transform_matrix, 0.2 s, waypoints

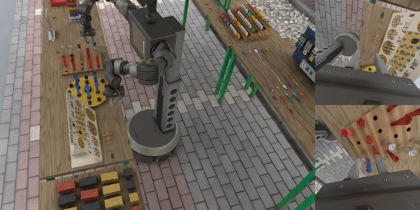R 364 -483 1005, 0 1 -100, 91 -42 0, 42. L 420 319 1124, 0 0 -100, 98 -19 0, 42. Base. Camera 703 1362 2343, -31 -58 -75, -90 43 4
right matrix: 0.420 0.907 0.003 0.364 0.907 -0.420 0.006 -0.483 0.007 0.000 -1.000 1.005; gripper: 0.042
left matrix: 0.192 0.981 -0.002 0.420 0.981 -0.192 0.001 0.319 0.001 -0.002 -1.000 1.124; gripper: 0.042
base: 0.000 0.000 0.000

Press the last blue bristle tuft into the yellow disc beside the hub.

right matrix: 0.422 0.907 0.001 0.331 0.907 -0.422 0.001 -0.534 0.002 0.000 -1.000 0.996
left matrix: 0.192 0.981 -0.001 0.420 0.981 -0.192 0.002 0.319 0.001 -0.002 -1.000 1.123
